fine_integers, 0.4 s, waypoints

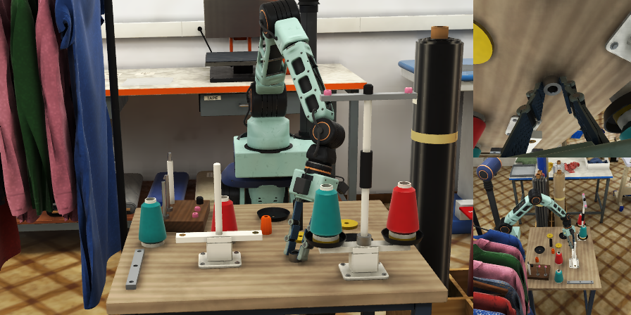R 578 30 27, 25 -28 -93, 77 64 1, 31. Base. Camera 2078 -131 656, -97 2 -26, 2 100 -2
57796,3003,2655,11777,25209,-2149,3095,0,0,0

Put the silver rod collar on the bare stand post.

57760,2099,5014,12334,24966,-2259,2113,-6,2,0
